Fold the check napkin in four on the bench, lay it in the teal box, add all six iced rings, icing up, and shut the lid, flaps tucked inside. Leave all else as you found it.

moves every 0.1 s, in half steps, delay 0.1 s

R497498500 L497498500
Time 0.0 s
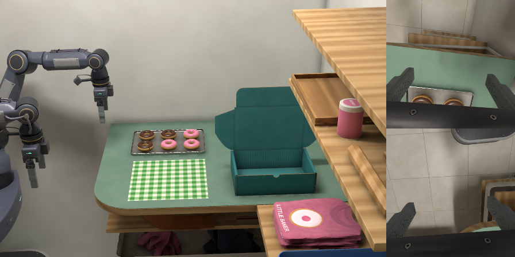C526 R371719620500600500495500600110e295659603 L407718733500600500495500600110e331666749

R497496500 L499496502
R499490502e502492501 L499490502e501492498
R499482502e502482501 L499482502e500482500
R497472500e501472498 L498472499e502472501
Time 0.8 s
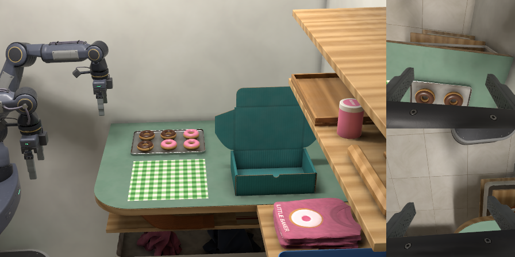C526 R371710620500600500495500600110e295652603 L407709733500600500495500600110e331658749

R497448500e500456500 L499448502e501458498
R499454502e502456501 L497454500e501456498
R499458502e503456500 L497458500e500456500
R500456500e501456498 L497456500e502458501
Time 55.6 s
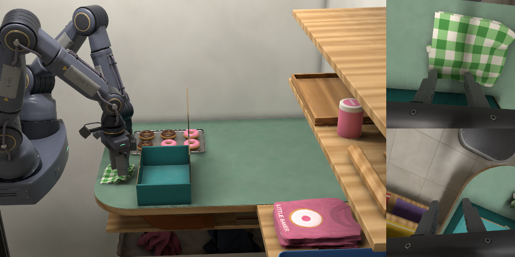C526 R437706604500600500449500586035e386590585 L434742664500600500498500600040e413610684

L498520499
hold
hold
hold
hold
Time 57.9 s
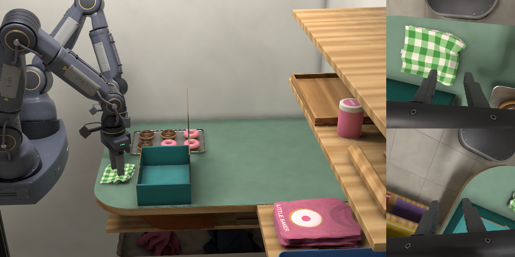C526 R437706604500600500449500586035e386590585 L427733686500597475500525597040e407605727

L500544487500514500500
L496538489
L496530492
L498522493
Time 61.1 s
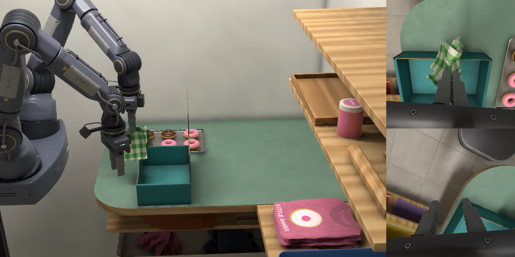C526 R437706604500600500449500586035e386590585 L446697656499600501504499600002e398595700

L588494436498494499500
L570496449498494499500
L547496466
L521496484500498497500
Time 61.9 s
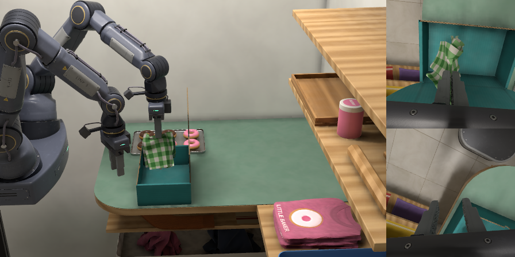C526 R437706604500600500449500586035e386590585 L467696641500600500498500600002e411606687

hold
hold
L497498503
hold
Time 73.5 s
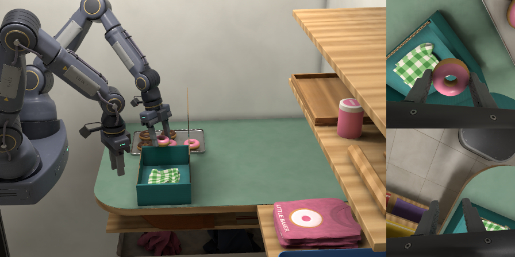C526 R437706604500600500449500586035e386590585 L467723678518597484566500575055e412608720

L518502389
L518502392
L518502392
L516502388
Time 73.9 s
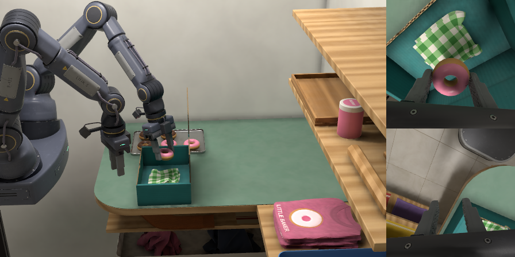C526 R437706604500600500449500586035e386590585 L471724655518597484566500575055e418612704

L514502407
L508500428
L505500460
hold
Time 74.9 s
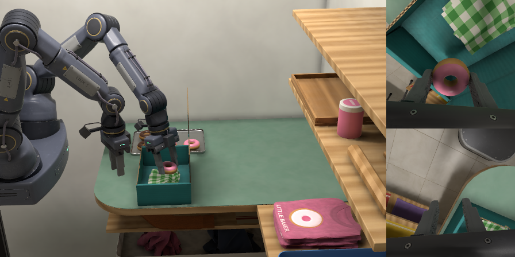C526 R437706604500600500449500586035e386590585 L474724635518597484566500575055e421618688

hold
hold
hold
L507522501
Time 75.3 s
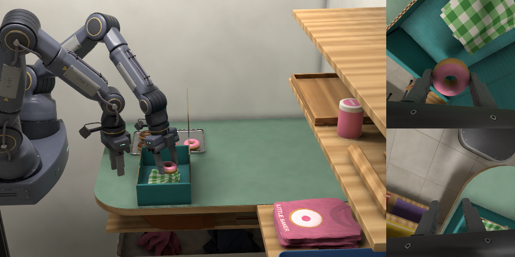C526 R437706604500600500449500586035e386590585 L474724636518597484566500575055e421618689

L516548500
L519564503
L519566503
L512556502
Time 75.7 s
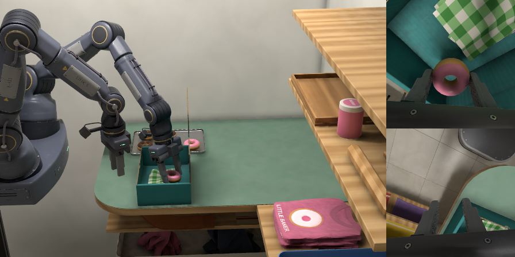C526 R437706604500600500449500586035e386590585 L477735636518597484566500575055e425624687

L504546501
L500534500
L499528502500500500516
L499516502
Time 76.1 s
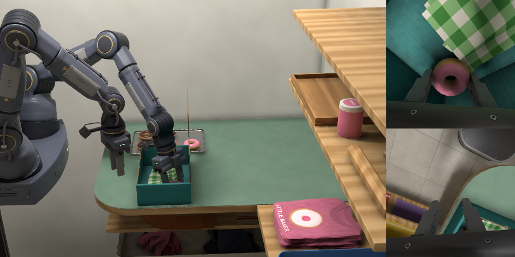C526 R437706604500600500449500586035e386590585 L479744636518597484566500575055e428631685

hold
L499498502
hold
hold
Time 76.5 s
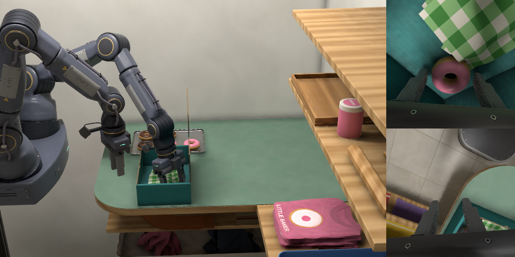C526 R437706604500600500449500586035e386590585 L479746636518597484566500575071e429633684

hold
hold
L496470502
L493438502
L482410506e474438528
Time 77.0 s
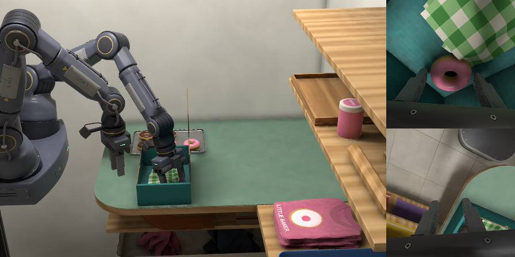C526 R437706604500600500449500586035e386590585 L479742636518597484566500575071e429632684

L469404515500500500507e465428536
L464418543e463432550
L466442574500502500500
L473470597
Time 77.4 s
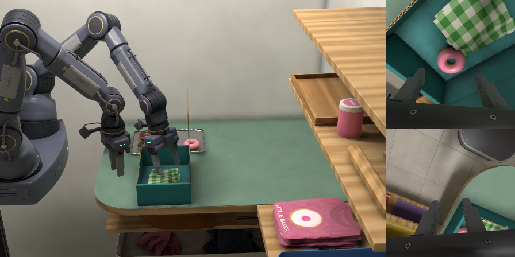C526 R437706603500600500449500586035e386590585 L473725642518597484566500575078e422617692

L479488608500504500500
L482498611
L481498612500504500500
L481498609
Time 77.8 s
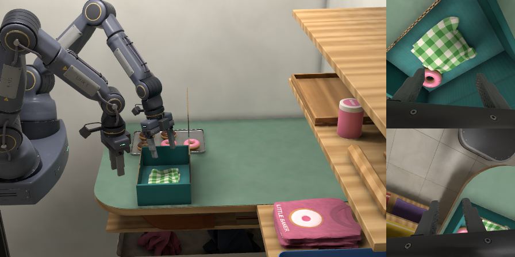C526 R437706604500600500449500586035e386590585 L469722664518597484567500574078e416610708

L481498609500502500500
L482498611502502501500
L484498612502504501500
L489500612500504500500
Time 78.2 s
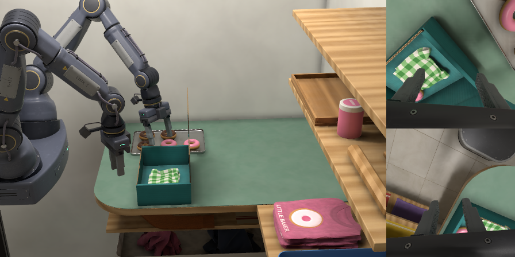C526 R437706604500600500449500586035e386590585 L465722687518597483569500572078e410608724

L501502611500504500500
L519506608500504500500
L537510602500506500500
L558518583
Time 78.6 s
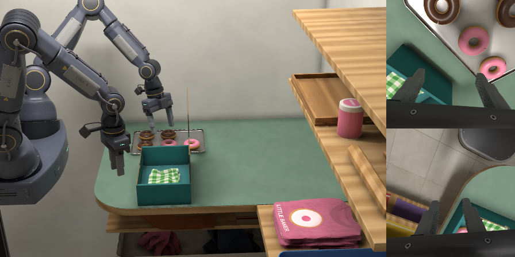C526 R437706604500600500449500586035e386590585 L467723710517597482571500570078e405610739

L576528562500504500500
L587538524
L589542500
L573534486
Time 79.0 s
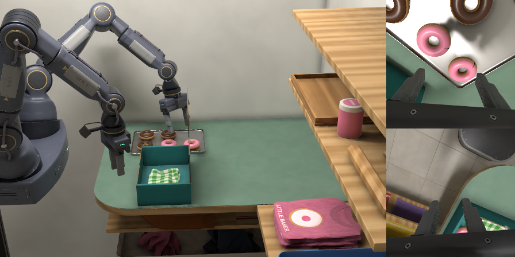C526 R437706604500600500449500586035e386590585 L484730720516597481573501568078e412623745

L550524487
L525510492
L508502496501500498500
hold
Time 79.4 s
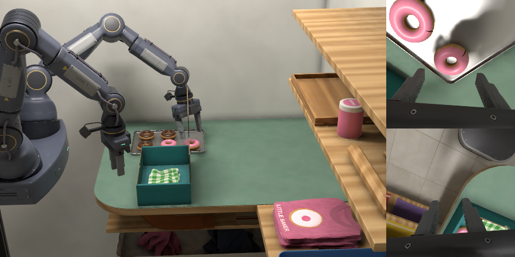C526 R437706604500600500449500586035e386590585 L493734719516597482573501568078e420632742

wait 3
L498498499
hold
hold
L498516499500494500500
L498536499500490500497
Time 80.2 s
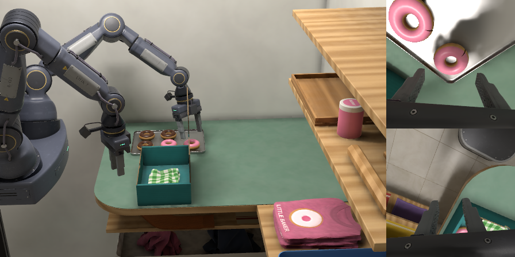C526 R437706604500600500449500586035e386590585 L493734718516597482573500568078e420632742

L497546500500492500500
L497542500
L497536500
L498528499501500498497
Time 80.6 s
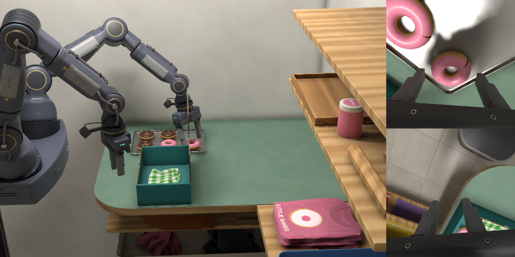C526 R437706604500600500449500586035e386590585 L493743718517597483570500572076e423636741

L498514499
L497504497500500500497
hold
L498498499500500500497
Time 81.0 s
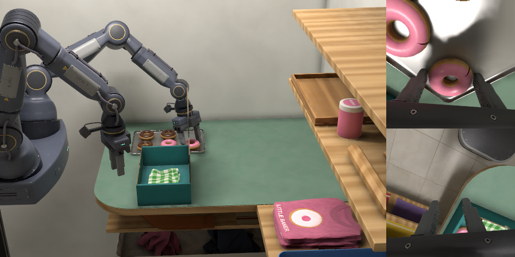C526 R437706604500600500449500586035e386590585 L493747718517597483570500572070e424639741

hold
L498498499500500500497
L497498500
L497498500500500500497
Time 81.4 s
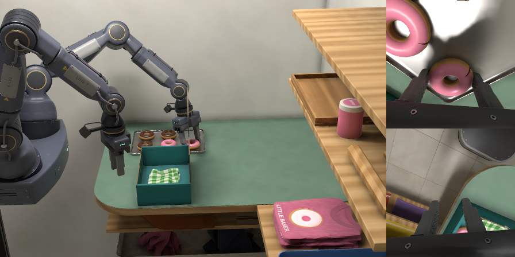C526 R437706604500600500449500586035e386590585 L493747718517597483570500572065e424639741

hold
L498494499
L498470499
L496442499500500500497
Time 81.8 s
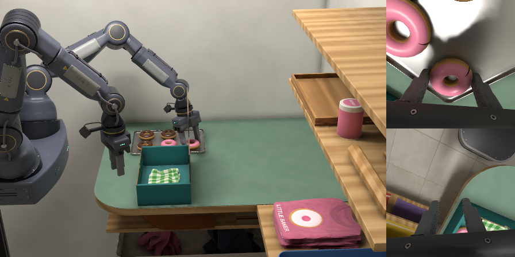C526 R437706604500600500449500586035e386590585 L493746718517597483570500572063e424639741

L481418504
L457412508
L428426510
L410450505500500500497e435432521
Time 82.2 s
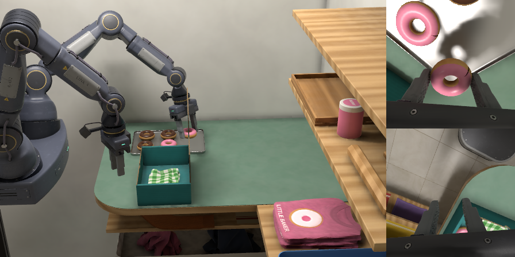C526 R437706604500600500449500586035e386590585 L489732719517597483570500572061e418627742

L407466479500498500500
L416474450500494500500
L434480420500494500500
L455488404500494500497
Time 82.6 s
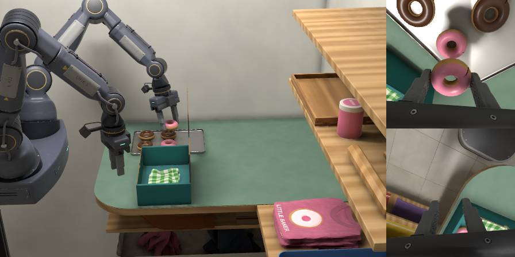C526 R437706604500600500449500586035e386590585 L471724715518597484568499573059e406613742

L476494393499496502500
L495498391
L511502391
L519502391
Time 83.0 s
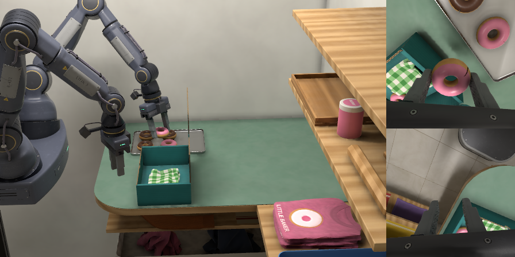C526 R437706604500600500449500586035e386590585 L465722695518597484566500575057e408608730

L521504392500500500497
L522504393500500500496
L521504395500500500508
L520502396
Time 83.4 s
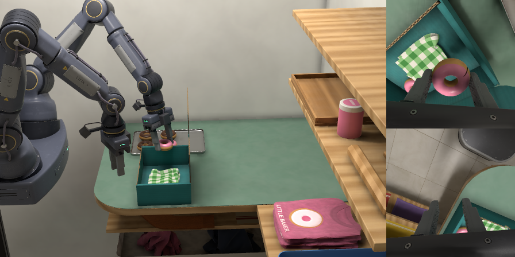C526 R437706604500600500449500586035e386590585 L470723672518597484566500575055e415610714

L516502419498500499508
L511500447
L505500475
hold
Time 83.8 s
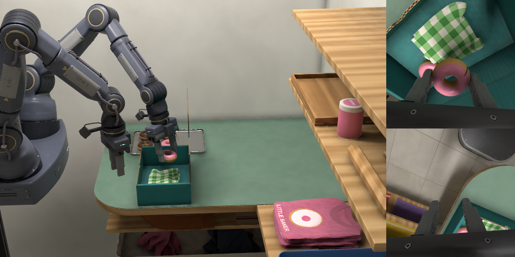C526 R437706603500600500449500586035e386590585 L474724654518597484566500575055e420614702

hold
hold
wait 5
L497498503
hold
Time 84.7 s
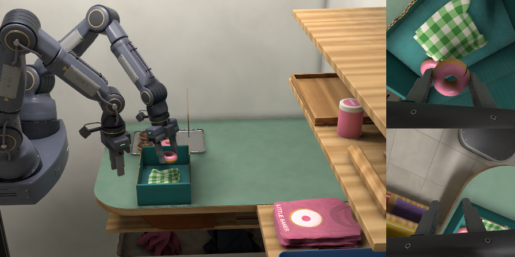C526 R437706604500600500449500586035e386590585 L474724653518597484566500575054e420614701

hold
hold
L507522501
L516548500
L520566501
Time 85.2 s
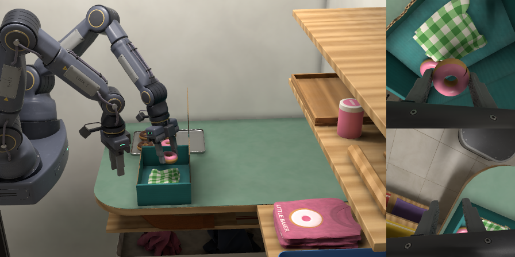C526 R437706604500600500449500586035e386590585 L474726654518597484566500575054e421615701

L520568501
L512556502
L503546500
L500534500
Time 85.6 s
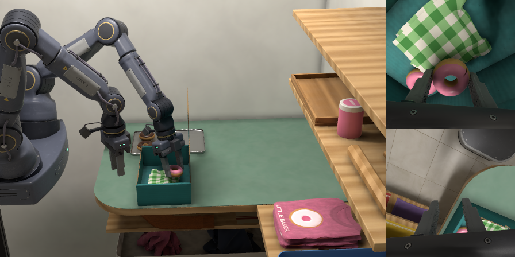C526 R437706604500600500449500586035e386590585 L478740654518597484566501575054e427625698

L499530502501500498517
L499516502
L497504500500500500500
hold
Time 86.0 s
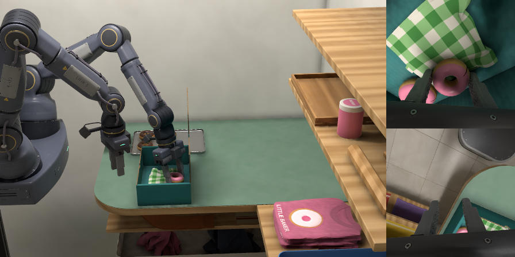C526 R437706604500600500449500586035e386590585 L479746654518597484566500575054e429629696

hold
hold
hold
hold
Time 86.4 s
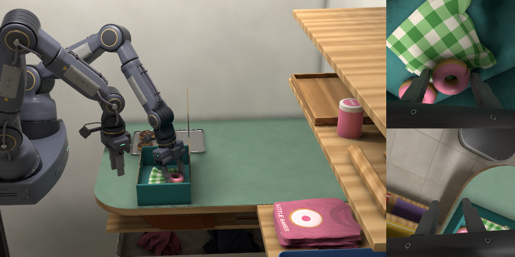C526 R437706604500600500449500586035e386590585 L479746654518597484566500575070e429629696

hold
hold
L497472500
L494442500
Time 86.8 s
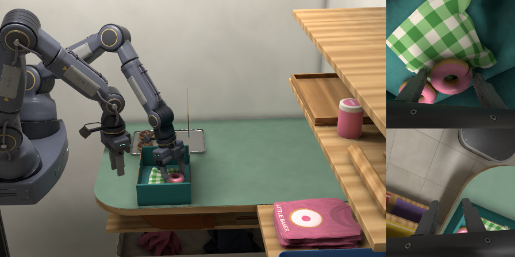C526 R437706604500600500449500586035e386590585 L479745654518597484566500575071e429629696

L482414500
L471406507500500500507
L463418531500502500500
L463440563
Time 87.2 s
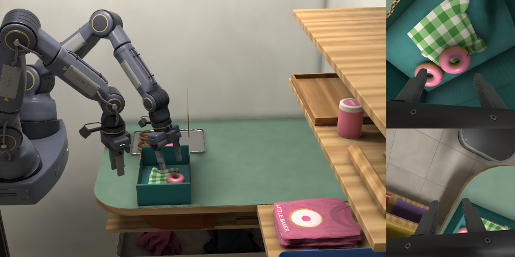C526 R437706604500600500449500586035e386590585 L475728655519597484566500575071e423618700

L469468589500504500500
L474488601500506500500e476484584
L479498605
L479498605500504500500
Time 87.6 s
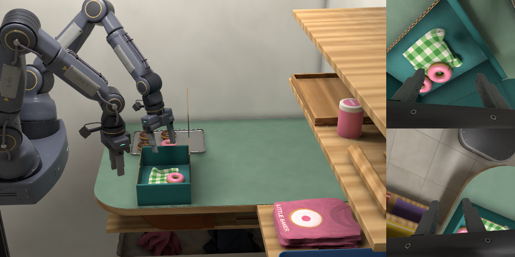C526 R437706604500600500449500586035e386590585 L469722673518597483568500573078e415609714

L478498607500506500500
L479498608502506501500
L490500607502506501500
L504504606500506500500
